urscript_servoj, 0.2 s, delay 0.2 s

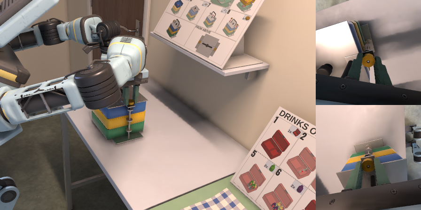R joints 151 39 -107 93 111 -90 142, 547 -222 174, 1 0 -100, -100 3 -1, 25. L joints 132 3 -79 69 -86 103 -142, 549 -25 175, 1 0 -100, 49 87 1, 25. Torso joints 317. Base. Camera 46 -1097 711, 51 72 -48, 84 -54 9
servoj([2.6305, 0.6823, -1.8704, 1.6146, 1.9332, -1.5696, 2.4733]) # right
rq_move(197) # right
servoj([2.3073, 0.0506, -1.3859, 1.2110, -1.4936, 1.8049, -2.4753]) # left
rq_move(197) # left
set_torso([0.317])
set_base([0.000, 0.000, 0.0000])

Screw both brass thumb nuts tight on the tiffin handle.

servoj([2.6438, 0.6851, -1.8873, 1.6219, 1.9400, -1.5526, 2.8609]) # right
rq_move(162) # right
servoj([2.3034, 0.0477, -1.3791, 1.2116, -1.5045, 1.8130, -2.8619]) # left
rq_move(162) # left
